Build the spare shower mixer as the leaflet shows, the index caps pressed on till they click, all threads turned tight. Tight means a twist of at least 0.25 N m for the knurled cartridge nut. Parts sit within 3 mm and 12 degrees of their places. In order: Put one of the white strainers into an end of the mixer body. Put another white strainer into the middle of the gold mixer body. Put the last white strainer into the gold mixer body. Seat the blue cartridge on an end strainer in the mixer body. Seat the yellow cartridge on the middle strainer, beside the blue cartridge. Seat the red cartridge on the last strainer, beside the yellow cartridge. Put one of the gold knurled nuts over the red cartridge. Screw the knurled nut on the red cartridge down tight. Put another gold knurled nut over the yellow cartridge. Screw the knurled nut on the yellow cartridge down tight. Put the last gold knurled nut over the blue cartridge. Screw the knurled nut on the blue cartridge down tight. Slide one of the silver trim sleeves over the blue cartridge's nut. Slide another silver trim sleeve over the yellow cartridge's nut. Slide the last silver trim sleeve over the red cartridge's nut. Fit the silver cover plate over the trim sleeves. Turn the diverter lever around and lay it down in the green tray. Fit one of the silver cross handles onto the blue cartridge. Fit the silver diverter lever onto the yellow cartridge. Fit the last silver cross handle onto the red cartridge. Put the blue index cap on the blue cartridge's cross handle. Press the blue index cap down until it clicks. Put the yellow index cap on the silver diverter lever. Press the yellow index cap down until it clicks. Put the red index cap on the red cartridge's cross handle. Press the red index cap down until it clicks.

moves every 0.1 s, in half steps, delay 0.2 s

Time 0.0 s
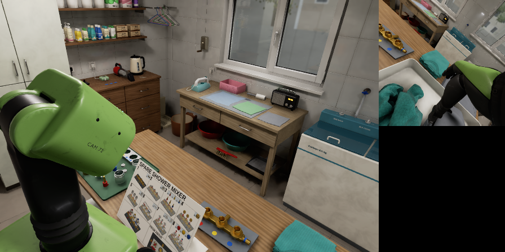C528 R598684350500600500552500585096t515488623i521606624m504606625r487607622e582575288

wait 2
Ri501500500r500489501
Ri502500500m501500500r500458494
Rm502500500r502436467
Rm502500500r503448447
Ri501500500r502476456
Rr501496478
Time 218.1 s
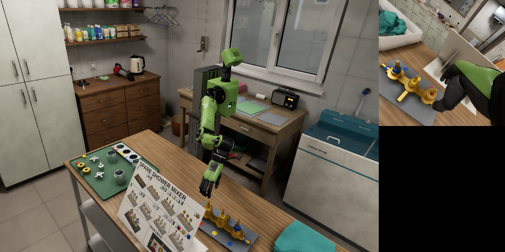C528 R533695466500600499443500418058t515511624i521583626m504583625r487583622e529675553

Rt500499500i500501500
Rt500494501i501507501m501504501r500494499
Rt500486500i502514500m501511501r501473488
Rt500481499i502516500m502518501r502461469
Rt500483498i502515498m502519499r502465455
Ri501509498r502483458
hold
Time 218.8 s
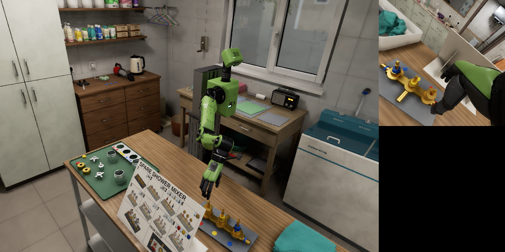C528 R533695466500600499443500418082t515498625i523597626m505594626r488557609e529675553

hold
Rr500500497
Rt500508501i500492500m500491500r500500498
Rt500512501i500489500m500487500
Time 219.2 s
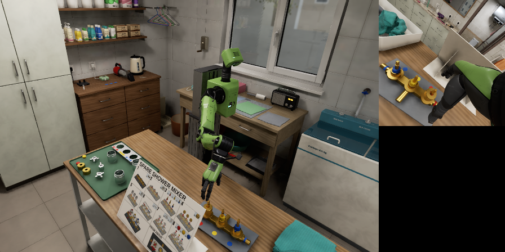C528 R533695466500600499443500418096t515488623i523603625m506606625r490540568e529675553

R500498502t500513501i500489500m500487500
Rt500513500i501490499m500487500
Rt500513500i500488500m500488500
Rt500505500i500498500m500498500
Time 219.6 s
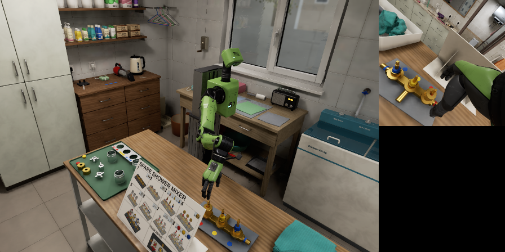C528 R533695466500600499443500418080t515499624i523593625m506595625r490540566e529675553

Rt501515499i499493500m500493499r500500498
Rt500502500i500499500m500499500r500500501
Rt501513499i500491499m500492499r500500499
Rt500497500i501499500m500498501r500500501
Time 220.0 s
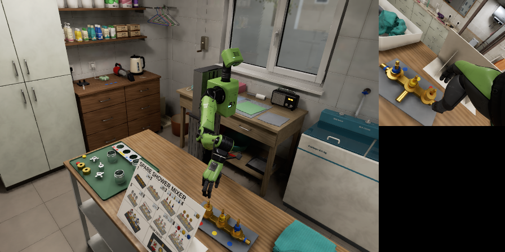C528 R533695466500600499443500418061t515510624i523585625m506586625r490540566e529675553

B498500500
B492500500
B483500501
B474500503
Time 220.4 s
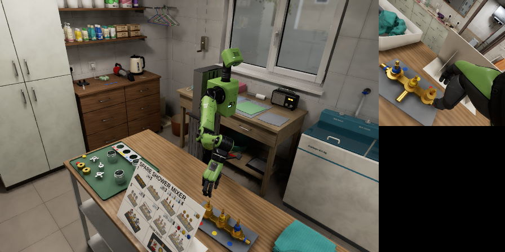C528 R533695466500600499443500418051t515515624i524580625m506581625r490540566e528675553

B466500504
B458500505
B451500505
B445500506
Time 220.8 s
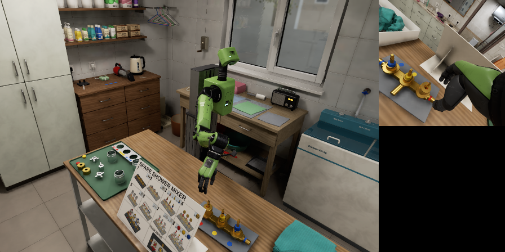C528 R527695473500600500443500418054t515513624i524581625m506581625r490540566e522675561

B440500507
B436499508
B432499508
B430499507
